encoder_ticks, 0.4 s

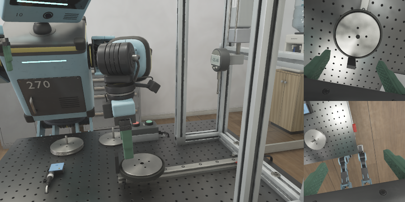R joints 146 29 -87 102 -62 101 -103, 431 -100 1131, 0 0 -100, 0 -100 0, 110. L joints 119 23 -80 46 81 -99 -68, 678 276 961, 0 5 -100, 100 0 0, 91. Torso joints 391. Camera 1193 234 1225, -94 20 -29, 21 98 -2
3715,2375,1060,3209,1345,3192,872,110,3400,2309,1137,2571,2966,924,1274,91,391

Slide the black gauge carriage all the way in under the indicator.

3714,2375,1059,3208,1345,3192,872,110,3404,2221,1076,2555,2944,922,1343,22,391
